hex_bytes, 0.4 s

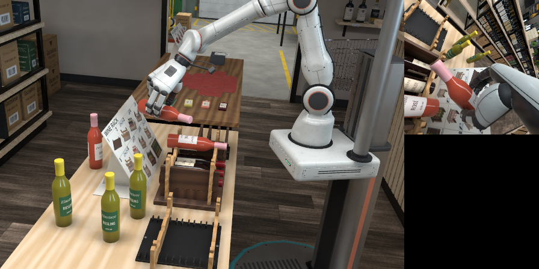R -123 599 1553, -25 93 28, -54 10 -84, 51, tips 23 30 177, 34 103 178, 9 102 178, -14 62 80, -31 59 72. Base. Camera 897, 3 41 91, 100 -6 0

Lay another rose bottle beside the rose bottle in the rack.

D8880B8C792F6B6371BC0800800800800800800800800800800800800800800800800800800
